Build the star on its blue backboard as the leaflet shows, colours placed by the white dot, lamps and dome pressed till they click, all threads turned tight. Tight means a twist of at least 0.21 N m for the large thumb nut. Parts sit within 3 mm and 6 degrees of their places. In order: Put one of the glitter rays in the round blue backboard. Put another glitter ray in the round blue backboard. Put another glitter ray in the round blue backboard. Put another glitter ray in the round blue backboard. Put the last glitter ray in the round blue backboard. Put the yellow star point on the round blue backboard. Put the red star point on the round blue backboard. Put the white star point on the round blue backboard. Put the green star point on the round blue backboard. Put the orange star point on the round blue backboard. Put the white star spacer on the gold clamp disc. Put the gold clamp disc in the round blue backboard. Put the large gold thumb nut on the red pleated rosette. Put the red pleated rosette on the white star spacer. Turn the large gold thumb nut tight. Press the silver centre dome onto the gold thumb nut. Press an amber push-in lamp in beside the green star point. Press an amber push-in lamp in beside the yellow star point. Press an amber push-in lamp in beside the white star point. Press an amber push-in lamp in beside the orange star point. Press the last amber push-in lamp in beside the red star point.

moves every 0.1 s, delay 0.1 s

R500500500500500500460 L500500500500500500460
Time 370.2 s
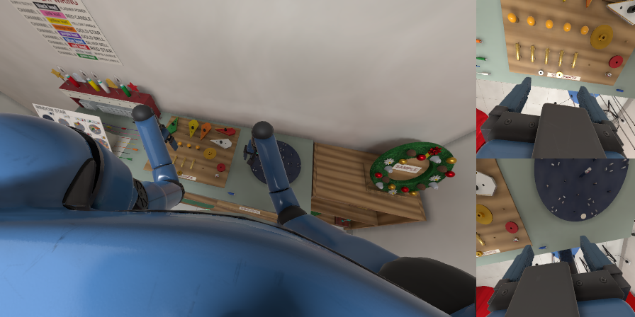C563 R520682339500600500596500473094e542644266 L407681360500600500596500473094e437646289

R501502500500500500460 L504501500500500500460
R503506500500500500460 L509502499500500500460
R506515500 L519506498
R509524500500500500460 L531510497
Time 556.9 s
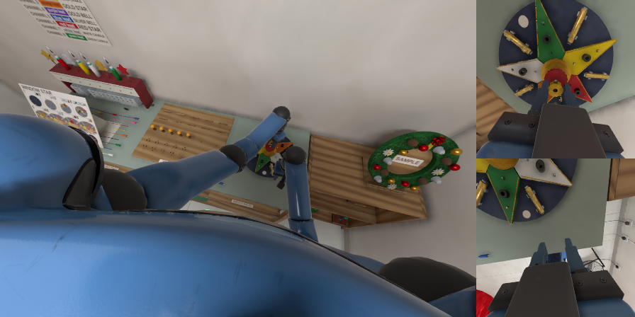C563 R548691318500600499596500473037e552651241 L544696371500600500445500583029e492622311

L500501499
hold
hold
L500503500
L500507500
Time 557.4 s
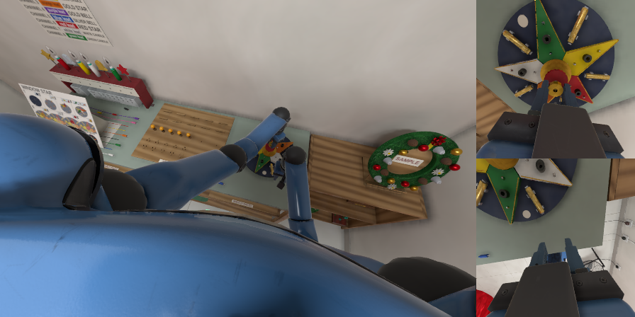C563 R548691318500600499596500473037e552651241 L544697371500600500445500583029e492622311

L500508500
L500506500500504500500
L500503500500523500500
R500500500 L500501500500543500500
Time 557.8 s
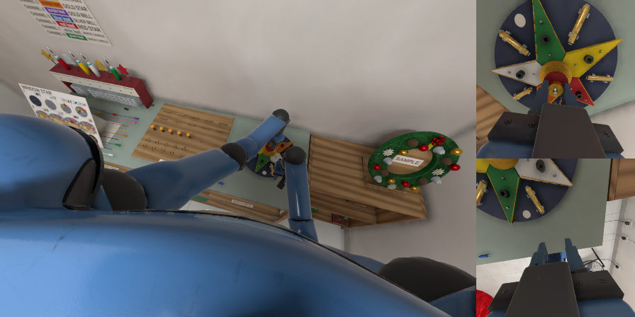C563 R548691318500600499596500473037e552651241 L544700371500600500447500585029e493621312

L500502500500552500500
L500502500500553500500
L500502500500554500500
L500502500500554500500
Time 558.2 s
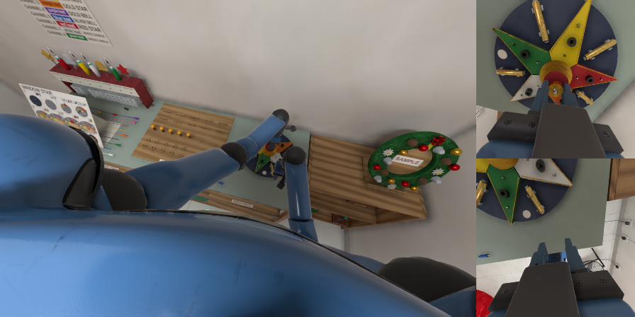C563 R548691319500600499596500473037e552651241 L544700371500600500516500599029e493621313

L500502500500554501500
L500502499500554501500
L500502499500554500500
L500502499499553500500
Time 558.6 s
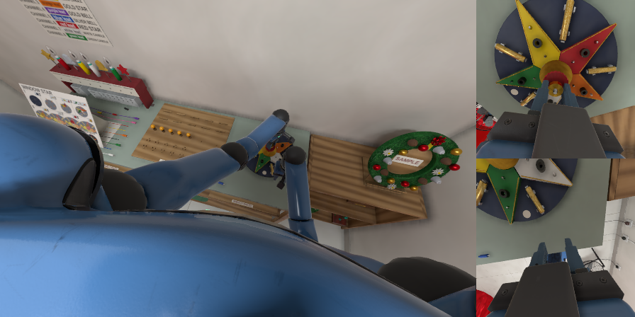C563 R548691319500600499596500473037e552651241 L544700371500600500589500546029e493621312

L500502499499554500500
L500502499500554500500
L500502500500554500500
L500502500499554501500
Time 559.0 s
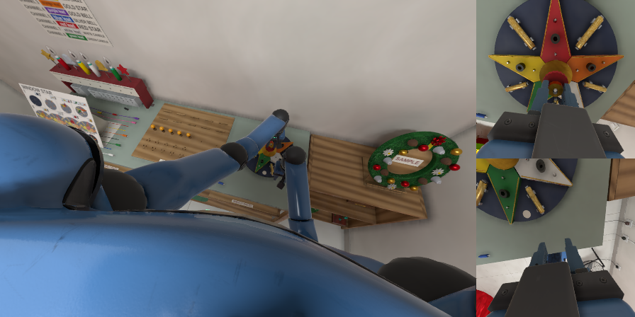C563 R548691319500600499596500473037e552651241 L544700371500600500597500477029e493621312

L500502500500554501500
L500502500500554500500
L500502500500553500500
L500502500500554500500
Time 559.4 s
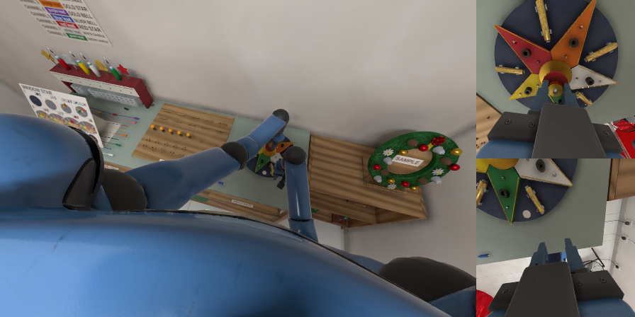C563 R548691319500600499596500473037e552651241 L544700371500600500549500413029e494620313

L500502500500554500500
L500502500500553500500
L500502500500554500500
L500502500500554500500
